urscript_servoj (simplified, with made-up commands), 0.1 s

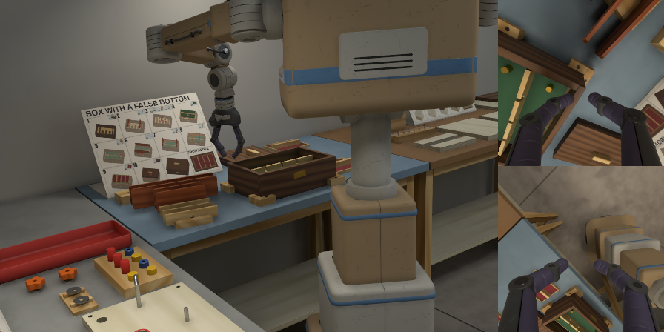R joints 116 35 -115 133 -69 9 15, 292 -236 1073, 0 0 -100, -99 16 0, 34, tips 0 -25 146, 0 25 147. L joints 73 55 -91 105 -74 -17 20, 362 356 939, 9 -1 -100, 46 89 4, 19, tips 0 18 146, 0 -18 147. Torso joints 632. Base. Camera -1376 326 1381, 96 -2 -27, -4 -100 -7
right: servoj([2.0198, 0.6042, -2.0000, 2.3236, -1.2083, 0.1508, 0.2606])
right: rq_move(186)
right: set_thumb([0.000, -0.025, 0.146])
right: set_index([0.000, 0.025, 0.147])
left: servoj([1.2766, 0.9628, -1.5833, 1.8269, -1.2916, -0.2953, 0.3466])
left: rq_move(216)
left: set_thumb([0.000, 0.018, 0.146])
left: set_index([0.000, -0.018, 0.147])
set_torso([0.632])
set_base([0.000, 0.000, 0.0000])

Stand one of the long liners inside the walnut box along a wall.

right: set_thumb([0.000, -0.026, 0.147])
right: set_index([0.000, 0.026, 0.147])
left: servoj([1.2473, 1.0249, -1.5483, 1.8177, -1.2975, -0.2803, 0.5814])
left: set_thumb([0.000, 0.019, 0.145])
set_base([0.000, 0.000, -0.0004])
